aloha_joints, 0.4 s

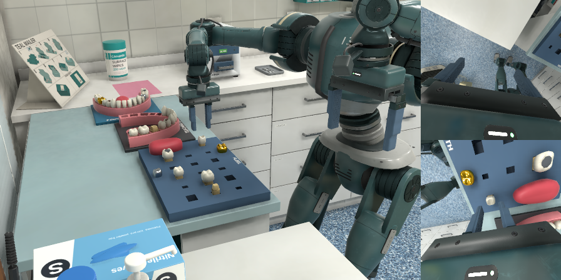R joints 95 58 -96 118 -88 88 -18, 396 -229 89, -1 0 -100, 98 -20 -1, 34. L joints 121 67 -96 108 -71 108 -137, 391 329 251, 0 0 -100, 0 -100 0, 110. Torso joints 418. Base. Camera 953 765 530, -47 -79 -40, -85 52 -3
[2.114, 1.175, -1.680, 1.879, -1.244, 1.877, -2.397, 1.00, 1.665, 1.008, -1.667, 2.066, -1.529, 1.535, -0.310, 0.31, 0.418, 0.000, 0.000, 0.000]

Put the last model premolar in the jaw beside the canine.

[2.114, 1.175, -1.680, 1.879, -1.244, 1.877, -2.397, 1.00, 1.647, 1.007, -1.674, 2.066, -1.546, 1.519, -0.309, 0.31, 0.418, 0.000, 0.000, 0.000]
